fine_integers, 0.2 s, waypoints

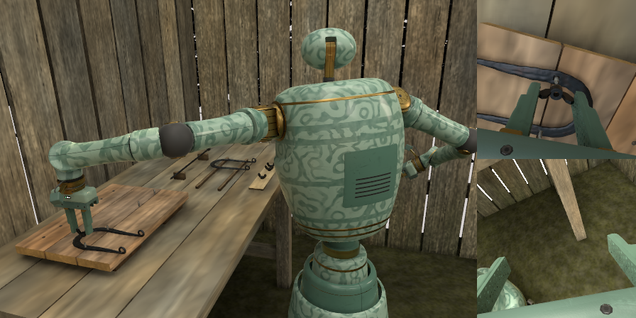R 337 -475 728, 57 62 -54, 68 -73 -13, 110. L 78 789 911, 0 -1 -100, 62 79 -1, 37. Base. Camera -999 704 1448, 89 -31 -34, -35 -94 -5
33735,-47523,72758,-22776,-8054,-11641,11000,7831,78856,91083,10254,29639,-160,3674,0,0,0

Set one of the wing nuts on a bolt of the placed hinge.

33755,-47540,72742,-22775,-8051,-11640,11000,7851,78861,90552,10266,29642,-150,2699,-1,-2,-3
